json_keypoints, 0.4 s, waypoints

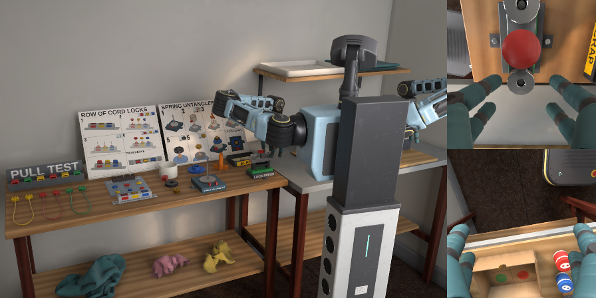R 259 -398 968, 0 0 -100, 0 100 0, 112, tips 19 -66 131, 19 66 131, -19 66 131, -19 -66 131. L 467 101 882, 0 0 -100, 98 18 0, 52, tips 18 39 133, 19 -29 132, -19 -39 132, -19 38 131. Base. Camera -1243 782 1540, 91 -24 -33, -25 -97 1
{"right": {"points": [259.1, -398.2, 1088.0, 258.7, -463.8, 967.9, 258.6, -332.1, 968.2], "thumb": [18.6, -65.8, 131.2], "index": [18.6, 65.7, 131.2], "middle": [-18.6, 65.7, 131.2], "ring": [-18.6, -65.7, 131.2]}, "left": {"points": [467.1, 101.3, 1001.8, 503.0, 107.7, 881.9, 432.0, 95.0, 881.7], "thumb": [18.3, 38.9, 133.2], "index": [18.6, -29.4, 131.6], "middle": [-18.6, -39.2, 131.5], "ring": [-18.6, 38.2, 131.2]}, "base": [0.0, 0.0, 0.000]}

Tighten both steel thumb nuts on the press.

{"right": {"points": [259.0, -398.3, 1088.1, 258.6, -463.8, 967.9, 258.5, -332.1, 968.3]}, "left": {"points": [466.8, 101.1, 1002.0, 517.1, 110.1, 882.2, 417.2, 92.2, 881.8], "thumb": [18.3, 57.9, 131.2], "index": [18.6, -40.2, 131.5], "middle": [-18.6, -52.2, 131.1], "ring": [-18.6, 39.7, 131.3]}, "base": [0.0, 0.1, 0.000]}
